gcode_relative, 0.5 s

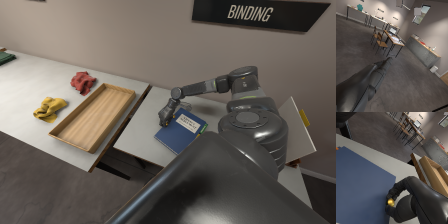R 340 -295 819, 0 0 -100, -2 100 0, 14, tips 15 33 124, 24 59 125, 7 63 125, -10 43 55, -22 42 50. L 235 465 1389, 83 27 -48, 35 -93 8, 28, tips 56 -103 75, 26 -140 101, 4 -154 102, -18 -145 98, -40 -122 87. Base. Head -41 53. Camera 46 -49 1456, 45 -39 -80, -65 -76 0

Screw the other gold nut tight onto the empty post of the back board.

T1 G91 G1 X-1.2 Y0.5 Z-0.2 A0.0 B0.0 C-28.8 S0.2
T1 M100 (middle) 0.0 -0.9 -1.3
T2 G91 G1 X10.0 Y2.4 Z-88.3 A-24.5 B4.1 C5.3 S28.4
T2 M100 (thumb) 0.3 -0.6 -1.1
T2 M100 (index) 0.8 -2.2 -2.0
T2 M100 (little) -0.7 -0.9 -1.2
